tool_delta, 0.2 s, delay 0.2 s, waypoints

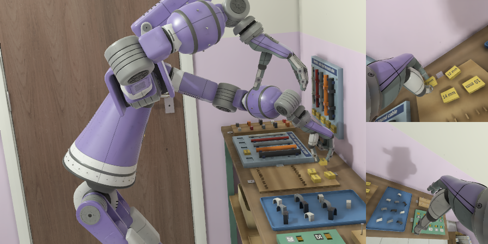R 224 267 1350, 0 100 0, 97 0 -26, 96, tips 15 -12 123, 21 106 124, 4 106 125, -13 107 122. L 414 595 1703, 0 100 0, -100 0 -4, 7, tips 15 -32 124, 16 -63 125, 6 -43 68, -10 -40 60. Base. Camera 626, -2 25 97, 100 8 0

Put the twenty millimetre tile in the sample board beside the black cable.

R500500501t500500500 L482526480500500499493t501489496i502511496m500500498r500499498 B500500500
